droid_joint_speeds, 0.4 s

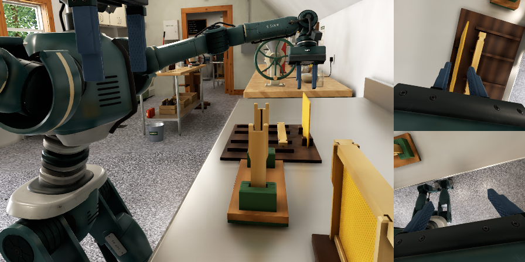R joints 163 72 -124 113 -56 116 -137, 298 -353 1206, -1 0 -100, -1 -100 0, 110. L joints 107 38 -108 34 -57 99 -91, 591 379 1089, 0 -33 -94, -100 -1 0, 34. Torso joints 396. Base. Camera 478 -732 1224, -22 94 -25, 98 21 -4

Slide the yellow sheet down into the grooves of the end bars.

[0.00, 0.00, 0.00, 0.00, 0.00, 0.00, 0.00, 0.00, -0.05, 0.06, 0.02, 0.08, 0.01, -0.08, -0.01, 0.69, 0.000, 0.000, 0.000, 0.000]
